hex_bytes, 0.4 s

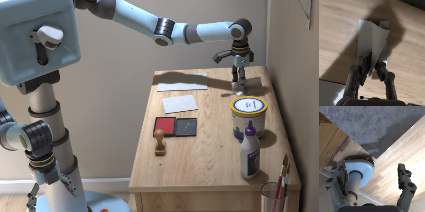R -375 821 991, -1 100 1, -77 0 -64, 104. L 239 789 1566, -1 100 1, 17 1 -99, 2. Camera 807, -4 47 88, 100 9 0

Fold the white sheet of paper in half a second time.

8007FF8008008008000017FD80762E800800800FFF
